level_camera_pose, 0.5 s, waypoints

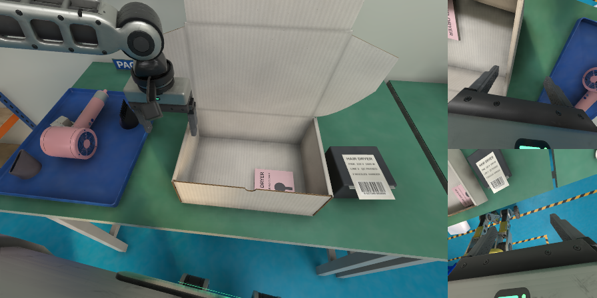R 383 198 91, 0 100 0, 98 0 -21, 110. L -120 355 315, 0 100 1, -100 0 9, 94. Base. Head 12 54. Camera 497, 0 81 59, 100 0 0
R596549273500600500598500479110 L470589329500600501400500509094 B500500500 E500500

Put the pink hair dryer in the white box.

L431592342500600500400500508085
